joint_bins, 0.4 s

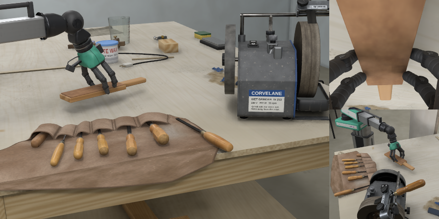R joints -66 153 153 1 -66 -93, 411 811 64, 15 38 -91, -93 37 1, 64, tips 18 -40 147, 18 40 147, -18 35 147, -18 -35 147. Torso joints 819. Camera 1333 -482 506, -45 83 -32, 89 46 -3

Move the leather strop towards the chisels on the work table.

130 125 125 126 128 135 99 128 128 128 128 128 128 128 128 128 128 128 128 128
